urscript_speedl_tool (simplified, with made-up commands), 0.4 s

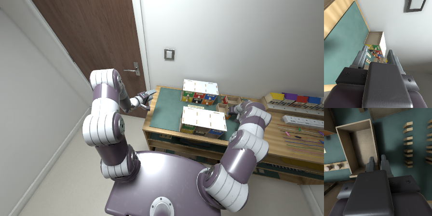R 568 768 498, 6 94 33, 98 1 -19, 21. L -70 583 549, 62 31 72, 39 -92 6, 60. Base. Camera 826, 0 81 59, 100 0 0

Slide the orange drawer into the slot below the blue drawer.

right: speedl(in_tool([0.000, -0.001, 0.000, 0.01, 0.01, 0.00]), a=5)
right: rq_move(255)
left: speedl(in_tool([0.000, 0.000, 0.000, 0.00, 0.00, 0.00]), a=5)
left: rq_move(93)
set_base([0.000, 0.000, 0.000])
